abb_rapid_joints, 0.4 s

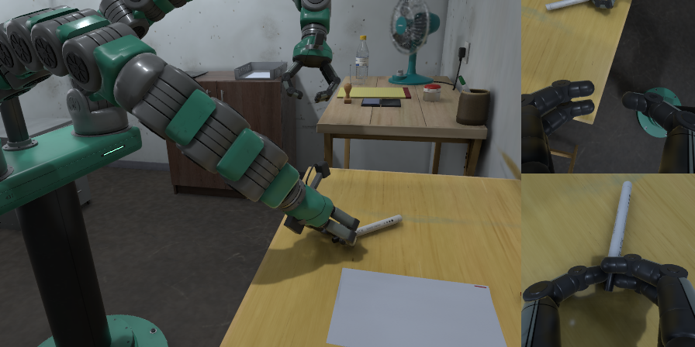R joints -18 23 17 12 38 16 -17, 895 -95 9, 46 53 -71, 86 -45 22, 0, tips 0 -8 129, 12 1 126, -12 13 131. L joints -12 16 16 10 12 30 11, 750 167 197, 9 -55 -83, -92 -37 14, 28, tips 0 23 129, 12 -22 131, -12 -22 131. Camera 1034 -742 398, -39 84 -37, 92 40 -4
T_ROB_R: MoveAbsJ [-18.4,22.5,17.3,11.7,38.3,16.0,-16.7], vmax, fine, tool0;
T_ROB_R: g_MoveTo 0.0;
T_ROB_R: Set_thumb [0.0,-8.5,128.9];
T_ROB_R: Set_index [11.5,1.2,126.3];
T_ROB_R: Set_middle [-11.5,13.0,131.1];
T_ROB_L: MoveAbsJ [-12.3,16.0,16.4,10.0,12.2,29.7,11.2], vmax, fine, tool0;
T_ROB_L: g_MoveTo 27.9;
T_ROB_L: Set_thumb [0.0,23.0,129.4];
T_ROB_L: Set_index [11.5,-22.0,130.6];
T_ROB_L: Set_middle [-11.5,-22.0,130.6];

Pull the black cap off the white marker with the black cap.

T_ROB_R: MoveAbsJ [-18.1,22.2,17.3,11.8,38.0,16.2,-16.5], vmax, fine, tool0;
T_ROB_R: Set_thumb [0.0,-2.5,125.0];
T_ROB_R: Set_index [11.5,3.1,127.4];
T_ROB_R: Set_middle [-11.5,1.4,126.2];
T_ROB_L: MoveAbsJ [-15.6,17.9,19.1,8.4,19.1,30.2,-7.1], vmax, fine, tool0;
T_ROB_L: g_MoveTo 28.4;
T_ROB_L: Set_thumb [0.0,24.0,129.4];
T_ROB_L: Set_index [11.5,-22.4,130.3];
T_ROB_L: Set_middle [-11.5,-22.4,130.3];
